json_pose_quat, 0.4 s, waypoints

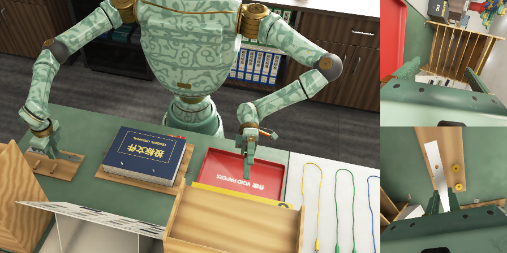R 578 -376 105, -1 0 -100, -100 4 1, 21. L 545 303 171, 97 11 -21, 21 0 98, 110. Base. Camera 1249 269 1147, -65 -14 -75, -22 98 0
{"right": {"position": [0.578, -0.376, 0.105], "rotation": [0.003, 0.694, -0.720, -0.003], "gripper": 0.021}, "left": {"position": [0.545, 0.303, 0.171], "rotation": [0.414, 0.524, 0.576, 0.472], "gripper": 0.110}, "base": [0.000, 0.000, 0.000]}

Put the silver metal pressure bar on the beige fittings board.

{"right": {"position": [0.583, -0.428, 0.046], "rotation": [0.005, 0.694, -0.720, 0.001], "gripper": 0.000}, "left": {"position": [0.545, 0.303, 0.170]}}
